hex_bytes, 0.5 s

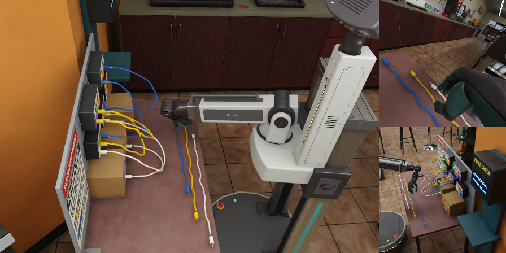R 25 1186 1344, -15 96 23, 90 3 43, 23, tips 15 29 122, 24 67 123, 6 67 123, -9 31 79, -18 32 70. Base. Camera 2095, 4 66 75, 100 -6 0

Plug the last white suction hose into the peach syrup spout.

658BA0BA453989BB1CC13800800800800800800800800800800800800800800800800800800
